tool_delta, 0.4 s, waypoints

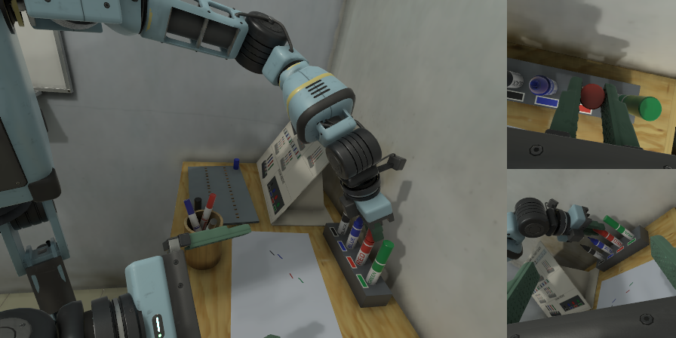R 26 258 196, 85 10 52, 34 65 -68, 110. L 297 365 434, 50 86 7, 14 0 -99, 20. Base. Camera 503, 5 49 87, 99 -11 0

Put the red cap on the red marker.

R501501502500500500500 L498499501500497500480 B500500500
